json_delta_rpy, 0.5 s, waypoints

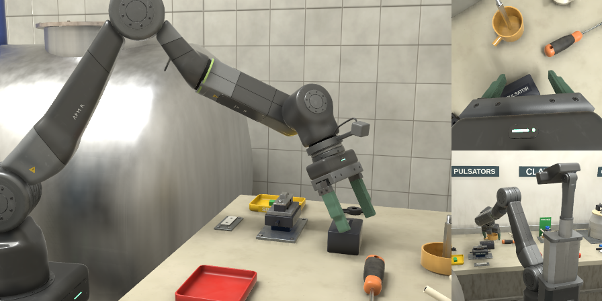R 727 67 70, 42 -21 -88, -50 -86 -3, 91. Camera 661 -903 367, -18 97 -18, 98 18 0

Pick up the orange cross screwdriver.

{"arm": {"position": {"x": 20.0, "y": -78.5, "z": -8.8}, "rotation": {"roll": 0.7, "pitch": 4.2, "yaw": -48.7}, "grip": 0.50}}
